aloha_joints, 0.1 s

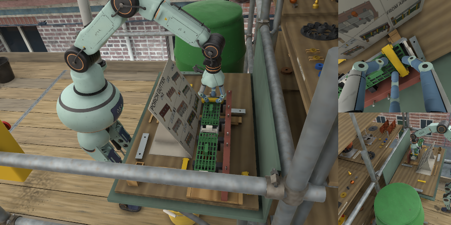R joints 8 39 80 6 57 -38, 573 -60 187, -1 8 -100, 89 46 2, 36, tips 0 -26 147, 25 13 150, -21 13 146. Torso joints 310. Base. Camera 622 -947 879, -21 73 -65, 98 18 -11
[0.136, 0.680, 1.403, 0.102, 0.997, -0.665, 0.25, 0.000, -0.026, 0.147, 0.025, 0.013, 0.150, -0.021, 0.013, 0.146, 0.310, 0.000, 0.000, 0.000]

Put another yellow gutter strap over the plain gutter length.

[0.124, 0.639, 1.415, 0.099, 1.025, -0.649, 0.34, 0.000, -0.031, 0.147, 0.029, 0.016, 0.147, -0.027, 0.016, 0.146, 0.310, 0.000, 0.000, 0.000]
